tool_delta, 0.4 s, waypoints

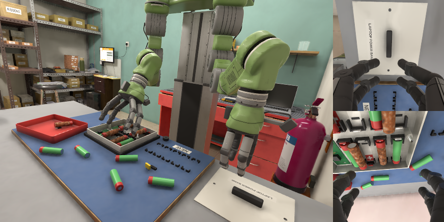R -146 215 536, -33 81 -49, 79 -6 -61, 115, tips 18 -66 147, 18 65 147, -18 65 147, -18 -65 147. L 191 225 365, 0 100 0, -61 0 -79, 31, tips 19 24 147, 18 -24 147, -18 -24 146, -18 24 146. Base. Camera 314, 2 28 96, 100 -9 0

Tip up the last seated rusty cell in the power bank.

R502538501490500507501t500500500i500500500m500500500r500500500 L500500500t500500500i500500500m500500500r500500500 B500500500
